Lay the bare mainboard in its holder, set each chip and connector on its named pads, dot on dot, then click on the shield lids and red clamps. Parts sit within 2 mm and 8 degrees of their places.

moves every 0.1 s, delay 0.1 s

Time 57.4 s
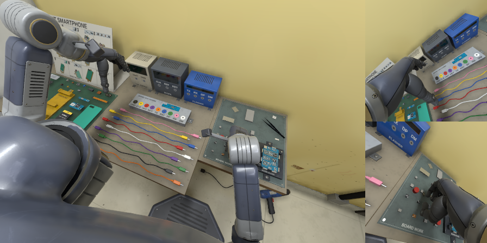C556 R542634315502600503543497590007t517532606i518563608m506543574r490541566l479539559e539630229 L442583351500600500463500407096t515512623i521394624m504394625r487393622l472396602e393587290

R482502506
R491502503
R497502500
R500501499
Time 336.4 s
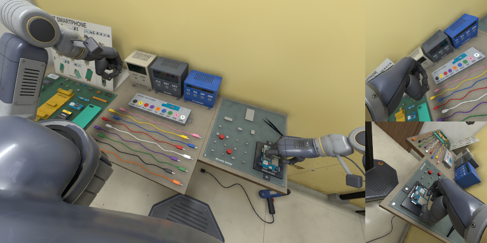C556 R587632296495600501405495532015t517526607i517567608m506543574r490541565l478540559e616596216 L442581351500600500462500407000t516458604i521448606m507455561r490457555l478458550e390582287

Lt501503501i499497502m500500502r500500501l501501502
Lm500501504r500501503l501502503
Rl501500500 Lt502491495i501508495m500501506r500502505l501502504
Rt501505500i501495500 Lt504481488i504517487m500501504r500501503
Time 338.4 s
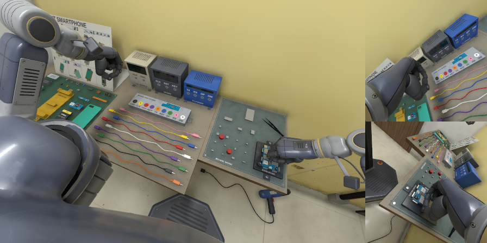C556 R587635296495600501405495532000t518541607i520552608m506543574r490540566l479539559e616598215 L442582351500600500462500407000t515458604i519449606m507456563r490457556l478458551e390582287

R499507499 Lt502501500i501499500r500499498
R500509499t501506497i499494497m500500497r500500497 Lt502504501i501496502
R501513499t503516491i502486490m500500497r500501497l500501498 Lm500500502r500500501l500501501
R501514500500500500500t505524483i505479483m500500497r500500497 Lt500502501m500501504r500501503l501501503
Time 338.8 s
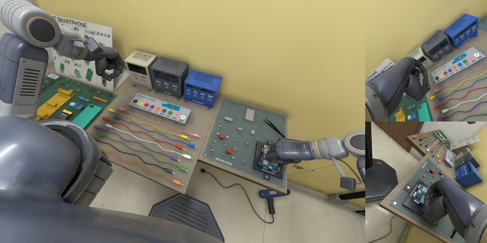C556 R587636296495600502405494532000t517540605i520550606m506544570r490540562l479539556e615599216 L442582351500600500462500407000t517461604i520445607m507455561r490457555l478458550e390582288

R501515500t505525483i505479483m500500497r500500497l500500498 Lt501491495i501509494m500501505r500502504l501502504
R502514500m500500497r500501497l500501498e499502498 Lt503481488i503518487r500501503
R502512500m500500497r500501497l500501498 Lt504477483i502521483m500500501r499500500l501500500
R501508500m500500497l500501498 Lt503482488i500514490m500500497r500499497l500499498
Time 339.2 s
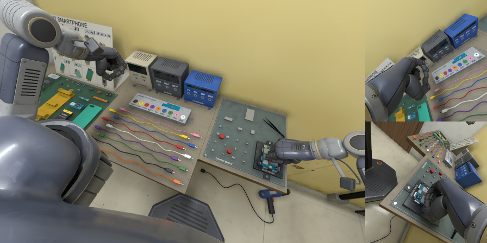C556 R587636297494600502405494532000t516540604i520550606m506544566r490541558l478541553e616598216 L442582351500600500462500407000t516458603i521449605m507456566r490458559l479460553e390582288

R501503500m500500497r500501498l500501498 Lt504487491i503512492
R501497500m500501498 Lt504491494i503508494l500499498
R501491501i505478482 Lt503496497i502504497m500499497r500499498l500499498
R498486502t506524481i506478481m500501499r499501499 Lt502501500i501500500r499499498
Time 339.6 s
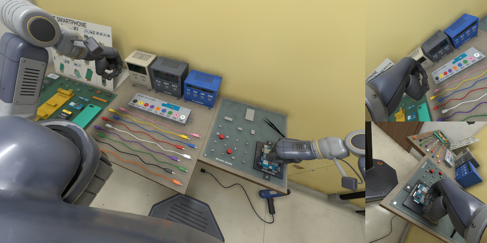C556 R587634296495600501405495532000t516541606i519550607m506544563r490542557l478542551e616597215 L442581351500600500462500407000t515458604i519449606m507456562r490457556l478458550e389582287

R494485504t505521485i505481485 Lt502504501i501497501l500499499
R492488506t504519486i504483486m500500501r500501500 Li499497502m500500502r500500501l500500501
R494492506r500500501l501500501 Lm500501504r500501503l501501503
R496495504t505520486 Lt501491495i501508495m500501506r500502504l501502504
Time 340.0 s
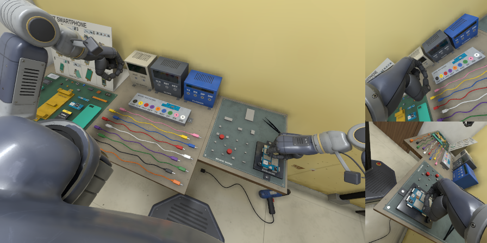C556 R584629299495600502405495532000t516541606i519550607m506545564r490543556l478542551e617596219 L442581351500600500462500407000t517461604i520446607m507455563r490457556l478458551e390582287

Rt505521485i505481485 Lt504481488i504517487m500500504r500501503
Rt504520486i504482486m500500499r500501499l500500499 Lt504477484i503520483m500499500r500500501l501500500
Rt503515489i503487489m500501497r500501498l500500498 Lt504482488i502515489m500500497r500499497l500499498
Rt503510493i503491493 Lt504487491i503512492m500500497r500499497
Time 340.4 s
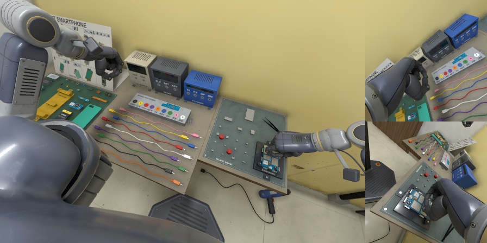C556 R584629299495600502405495532000t516541606i519550608m506545563r490543556l478542551e617595219 L442581351500600500462500407000t515458604i519449606m507455565r490458558l478459552e390582287

Rt503507494i502493494m500501497r500501498l500501498 Lt504491494i503508494m500500497l500499498
Rt502505495i502495496 Lt503496497i502504497m500499497r500499498l500499498
R496500500t502503496i502498497m500500499r500500499l500500499 Lt502501500i501499500r500499498
R490500502t501495500i500508500m500499505r500499502l501498503e501498504 Lt502504501i501496502m500499498
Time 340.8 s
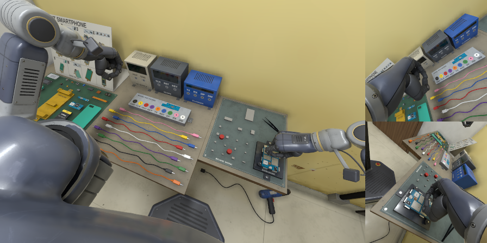C556 R583629299495600502405495532000t517541605i522550606m506546560r490544554l478543549e617596219 L442581351500600500462500407000t516458603i521448606m507455561r490457555l478458550e390582287

R478500504500499500500t500485501i497517502m500499509r500498506l501497508 Lm500500502r500500501l501501501
R466499507500498499500t499484502i496518502m500499509r500497510 Lt500502501m500501504r500501503l501501503
R457499510500497499500t499488502m500500506 Lt501490494i501510493m500502506r500502504l501502504
R451500511500496499500t500496500i498504500m500500506e498501528 Lt503480487i503519486m500501503
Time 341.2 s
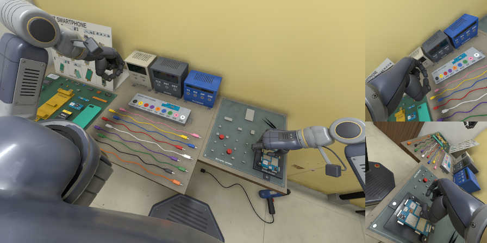C556 R569629303496600501404496529016t516525606i518568608m507544570r490540564l479540557e617596226 L442582351500600500462500407000t517460604i520447606m507456565r490458557l478459552e390582287

R451501510500497499500m500499505r500500502l500500502e497499530 Lt504478484i505520484m499500500r499500500l501500500
R455502509500497499500t501501500i500499500r500500502e495501529 Lt503483488i504516488m500500497r500499497l500499498
R465505507t500501500e493503524 Lt503487492i504512492m500500497
R477509504501499500500i500499500 Lt502491495i503508495m500500497l500499498
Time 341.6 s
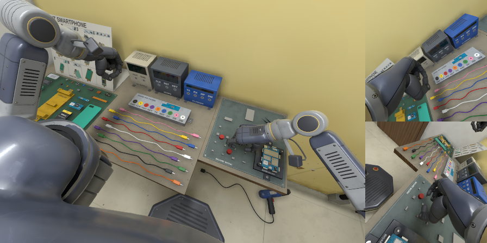C556 R550631307497600500403497525016t517525606i517569608m507543574r490540566l478539559e615596239 L442582351500600500462500407000t517458604i519448606m506456563r490458556l478459551e390582287

R488509502501499500500t500501500l501500501 Lt501496497i502504497m500499497r500499498l500499498
R496506500 Lt500501500i501500500r499499498
R500503499t500501500i500499500 Lt500504501i501497501m500498499l500499499
R501501499 Lm500500503r500500502l501501502
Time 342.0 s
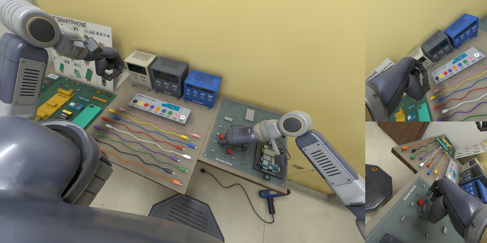C556 R547634308498600501403497524015t517526606i517568608m507543574r490540566l479539560e613598240 L442582351500600500462500407000t517460604i520447606m506455560r490457554l478458550e390582287

Lt500502501m500501505r500501504l501501503
Lt502490494i501510494m500502506r500501505l501502504
Lt504480487i504518487m500501503r500501502
R501504498 Lt504478484i505520484m500499500r500500499l501500500
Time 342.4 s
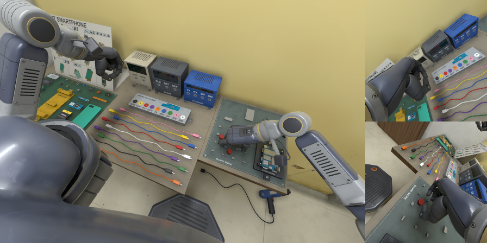C556 R547634308497600501403497524014t517527606i517567608m507543574r490540566l479539560e613598240 L442582351500600500462500407000t517459604i519448606m506456566r490458559l478459553e390582287

R501510498 Lt503481488i504516488m500500497r500499497l500499498
R500513499 Lt502487491i503512492m500500497
R500511499 Lt502491494i503508495m500500497r500499498l500499498
R500508499 Lt501496497i502504498m500499497r500499498l500499498
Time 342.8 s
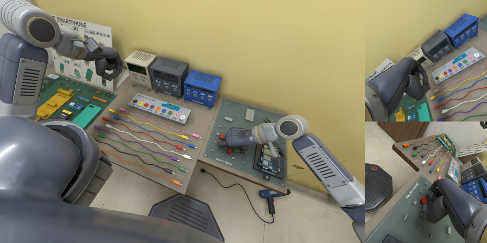C556 R547638308497600501403497524014t517527606i517567608m507543574r490540566l479539560e612600238 L442582351500600500462500407000t517458604i519448606m507456563r490457556l478458551e390582287

R500505499 Lt500501500i501499500r500499498
R500502499 Lt500504501i501497502m500499499
Lm500500502r500501501l501501501
R500500499 Lm500501504r500502503l501501503
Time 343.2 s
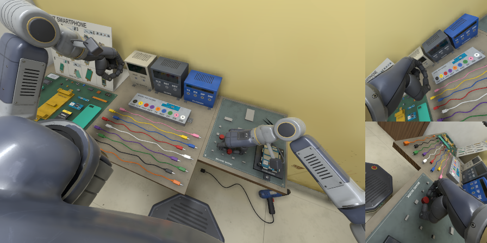C556 R547640308497600501403497524014t517527606i517567608m507543574r490540566l479539560e612601238 L442582351500600500462500407000t517461604i520446607m507455561r490457555l478458550e390582287

Lt501490494i501510493m500501505r500502504l501502504
Ri500499500 Lt503480487i503518486
Rt500504500i500495500 Lt504477484i505520483m500499500r500499500l501500500
Lt503483488i504515488m500500497r500499497l500499498
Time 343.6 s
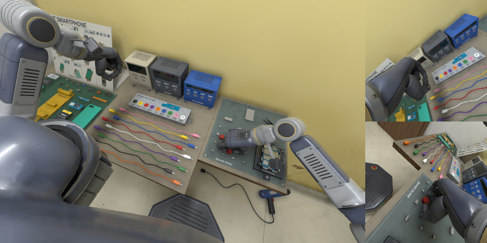C556 R547640308497600501403497524012t517527606i517566608m507543574r490540566l479539560e612601238 L442582351500600500462500407000t517458603i519448606m507456566r490458559l479460553e390582287

Rt501504500i501495500 Lt503487491i504512491m500500497
Ri501495500 Lt502492494i503508494m500500497l500499498
Rt501500500i500499500 Lt501496497i502504497m500499497r499499498l500499498
Rt500506497i501492496m500500498r500500498l500500499 Lt500501500i501499500r499499498
